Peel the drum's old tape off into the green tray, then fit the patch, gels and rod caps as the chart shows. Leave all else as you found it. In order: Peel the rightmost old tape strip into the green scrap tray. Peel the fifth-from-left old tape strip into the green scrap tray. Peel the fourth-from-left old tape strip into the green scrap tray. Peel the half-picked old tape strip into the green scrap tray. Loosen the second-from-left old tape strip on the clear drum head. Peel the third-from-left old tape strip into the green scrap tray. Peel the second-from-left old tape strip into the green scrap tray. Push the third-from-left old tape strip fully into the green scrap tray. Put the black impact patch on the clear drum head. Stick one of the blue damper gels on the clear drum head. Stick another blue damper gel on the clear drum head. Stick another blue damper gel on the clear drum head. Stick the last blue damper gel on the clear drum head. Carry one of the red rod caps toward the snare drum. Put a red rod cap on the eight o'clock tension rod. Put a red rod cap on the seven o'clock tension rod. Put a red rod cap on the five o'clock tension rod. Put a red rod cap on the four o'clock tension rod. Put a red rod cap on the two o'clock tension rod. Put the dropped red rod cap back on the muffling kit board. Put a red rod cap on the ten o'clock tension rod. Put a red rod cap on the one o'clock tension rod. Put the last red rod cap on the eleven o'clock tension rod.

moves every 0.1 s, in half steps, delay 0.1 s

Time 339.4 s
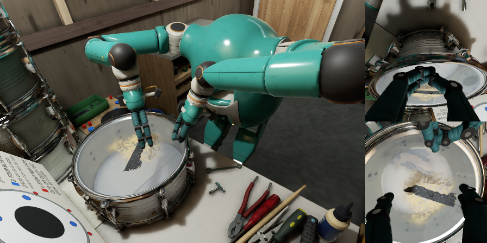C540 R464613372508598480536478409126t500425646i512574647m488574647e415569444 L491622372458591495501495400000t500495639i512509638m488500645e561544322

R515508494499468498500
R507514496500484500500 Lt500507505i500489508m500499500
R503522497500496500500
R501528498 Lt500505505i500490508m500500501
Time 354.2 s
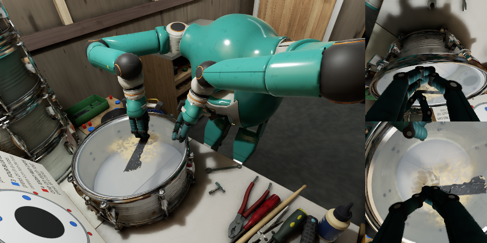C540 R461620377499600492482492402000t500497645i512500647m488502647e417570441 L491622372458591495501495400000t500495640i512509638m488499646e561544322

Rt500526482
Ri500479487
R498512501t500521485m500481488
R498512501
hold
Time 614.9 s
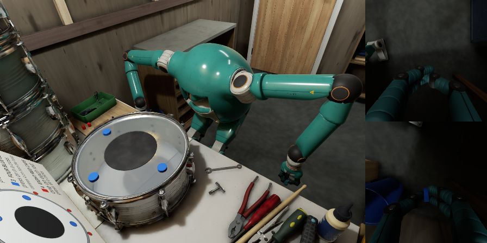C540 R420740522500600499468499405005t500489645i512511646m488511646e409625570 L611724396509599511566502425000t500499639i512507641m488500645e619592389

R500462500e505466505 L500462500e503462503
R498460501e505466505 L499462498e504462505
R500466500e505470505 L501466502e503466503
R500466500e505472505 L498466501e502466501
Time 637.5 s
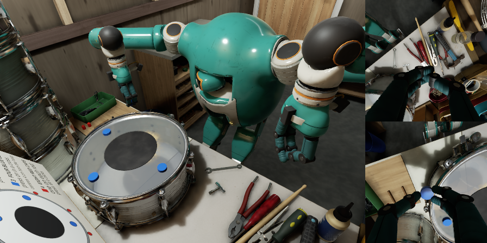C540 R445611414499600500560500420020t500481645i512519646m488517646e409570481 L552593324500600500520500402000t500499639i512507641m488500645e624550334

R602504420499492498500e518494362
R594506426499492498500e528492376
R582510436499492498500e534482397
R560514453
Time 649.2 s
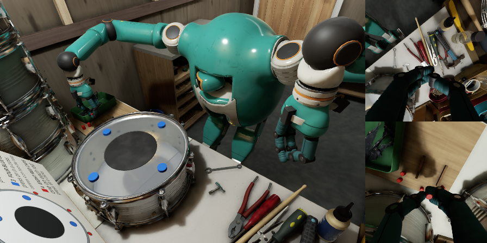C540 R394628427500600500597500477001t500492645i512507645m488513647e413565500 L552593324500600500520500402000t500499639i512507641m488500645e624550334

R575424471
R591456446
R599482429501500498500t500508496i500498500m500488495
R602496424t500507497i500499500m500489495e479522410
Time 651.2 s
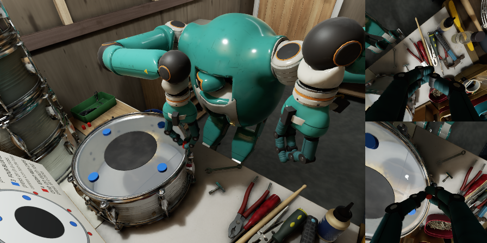C540 R497612356499600500597501477000t500492645i512506646m488512646e444565408 L552593324500600500520500402000t500499639i512507641m488500645e624551334

R518510489t500507497m500489495
R505504496t500505498i500501501m500490496
hold
R498500501
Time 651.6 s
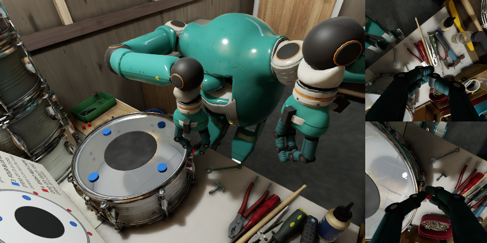C540 R502614352500600501597500477000t500492645i512506646m488512646e449565405 L552593324500600500520500402000t500499639i512507641m488500645e624550334

hold
hold
R494500508499500498500
R490502515499500496500
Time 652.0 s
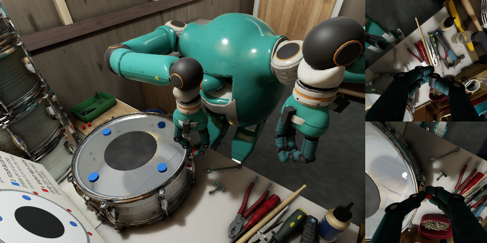C540 R502614353500600500597500477001t500492645i512507646m488512646e447566405 L552593324500600500520500402000t500499639i512507641m488500645e624550334

R488502518499500496500
R488504516
R492506510499500498500
R497510505
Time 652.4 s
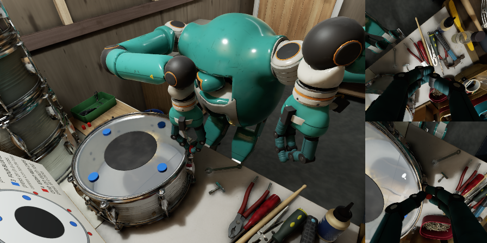C540 R499614356502600500597498477001t500492645i512507646m488512646e444567407 L552593324500600500520500402000t500499639i512507641m488500645e624550334

R498512501
R500512500
hold
Rt500507497i500501500m500490496
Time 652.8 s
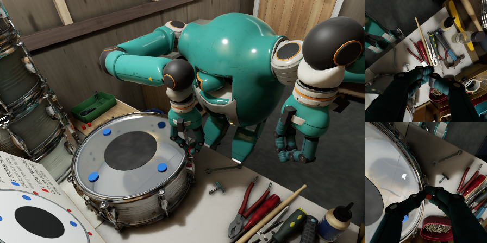C540 R499616356503600499597497477001t500491645i512506646m488512646e443568408 L552593324500600500520500402000t500499639i512507641m488500645e624550334

Rt500508497m500489496
Rt500509496i500500499
Rm500488495
R502502499
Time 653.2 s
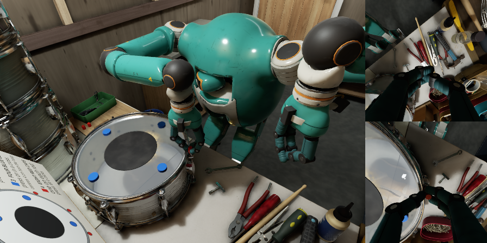C540 R499616356503600499597497477000t500491645i512506646m488512646e443568408 L552593324500600500520500402000t500499639i512507641m488500645e624550334

R501500498i500500501
R504500499
Rt500507497i500501501m500490496
R502502501t500506498m500491497
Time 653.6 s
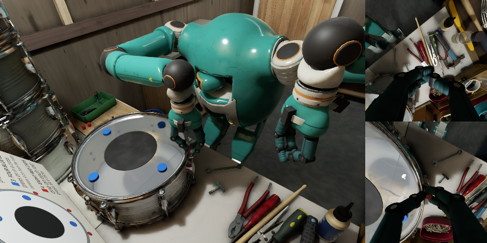C540 R499616356503600499597497477000t500492645i512506646m488512646e443568408 L552593324500600500520500402000t500499639i512507641m488500645e624551334

R501502504
R499502504
R499502502t500506497m500490496
R497504503
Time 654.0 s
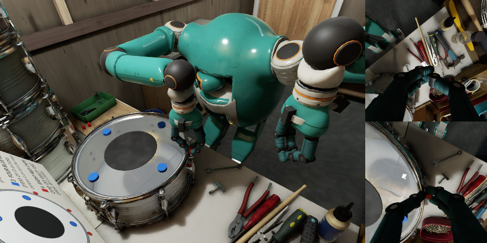C540 R500617357503600499597497477001t500492645i512507646m488513646e443568408 L552593324500600500520500402000t500499639i512507641m488500645e624550334

hold
R494502502t500507497
R494502500t500508496i500499499
R495502497i500498499m500488495
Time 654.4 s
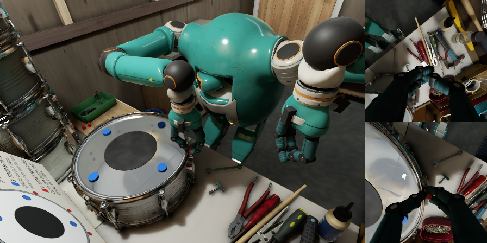C540 R499617357503600499597497477001t500492645i512507646m488513646e442569408 L552593324500600500520500402000t500499639i512507641m488500645e624550334

R495502497
R497502497m500487495
R498502494
R501502496
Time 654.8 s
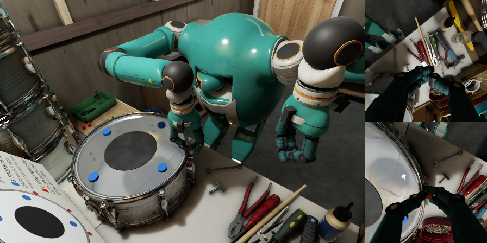C540 R499617356503600499597497477000t500492645i512507646m488513646e442569408 L552593324500600500520500402000t500499639i512507641m488500645e624550334

R503502497
R504502499
R504502501
R505502503
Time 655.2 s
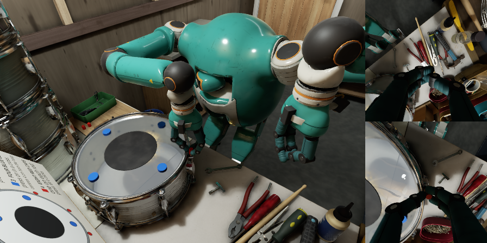C540 R499617356503600499597497477000t500492645i512506646m488512646e443569408 L552593324500600500520500402000t500499639i512507641m488500645e624550334

R503502503
R499502504
R500502506
R499502504
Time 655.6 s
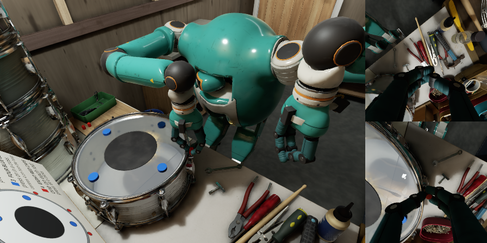C540 R500617356503600499597497477000t500492645i512506646m488512646e443569408 L552593324500600500520500402000t500499639i512507641m488500645e624550334

hold
hold
hold
R498500501
R498498499
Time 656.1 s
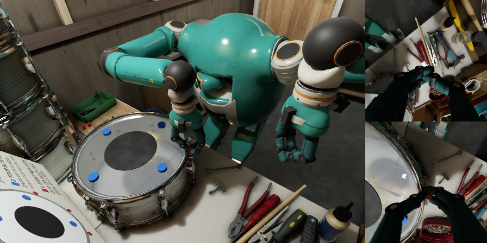C540 R500617357503600499597497477000t500492645i512507646m488512646e443569408 L552593324500600500520500402000t500499639i512507641m488500645e624550334

R498498499
hold
Rt500505498i500501500m500491496
hold
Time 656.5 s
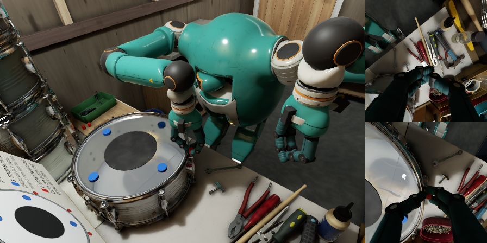C540 R499617356503600499597497477000t500492645i512507646m488512646e443569408 L552593324500600500520500402000t500499639i512507641m488500645e624550334

Rm500490496
Rt500504498m500492497
Rt500501499m500497499
Rt500499500m500501500
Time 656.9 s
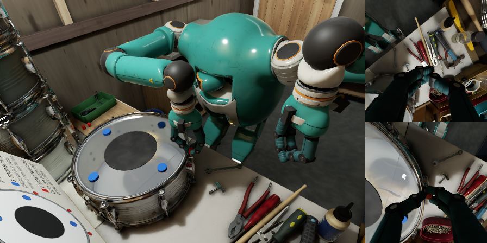C540 R499617356503600499597497477001t500492645i512507646m488513646e443569408 L552593324500600500520500402000t500499639i512507641m488500645e624550334

R500502500t500498500i500502500m500502500
Rt500497500i500504500m500503500
Rt500496500i500506500m500504500
R500498500t500487501i500515501m500510500
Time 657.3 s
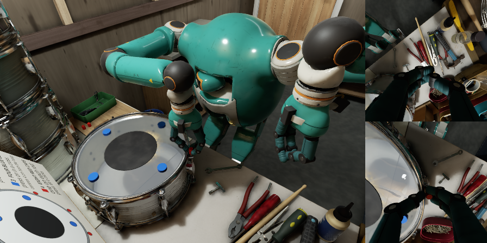C540 R499617356503600499597497477005t500490645i512508645m488516647e443569408 L552593324500600500520500402000t500499639i512507641m488500645e624550334

R500488500501500502500i500516501m500510499
R502476499501500504500t500492500i500515501m500509499
R513476496501500504500t500498500i500510501m500506500
R525482493
